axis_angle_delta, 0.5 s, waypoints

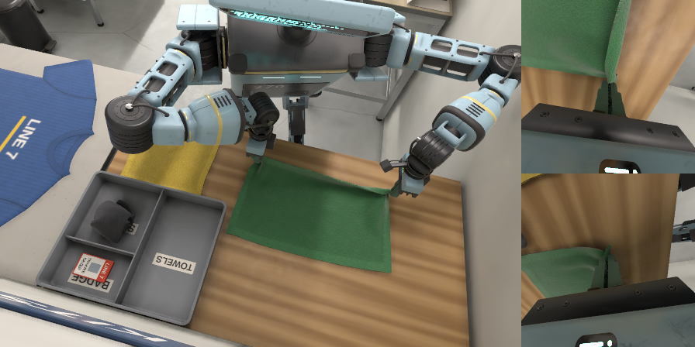R 312 -98 853, 8 -2 -100, -94 32 -8, 3. L 447 305 851, 8 -3 -100, -94 32 -8, 3. Base. Camera 802 -164 1698, -46 8 -89, 7 100 5

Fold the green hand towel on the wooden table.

right position: -0.3 0.1 -0.3; rotation: 0.48 0.88 0.04 0.4; gripper: 0.1
left position: -0.3 0.1 -0.3; rotation: 0.51 0.86 -0.03 0.5; gripper: 0.0
base: 0.0 0.0 0.0
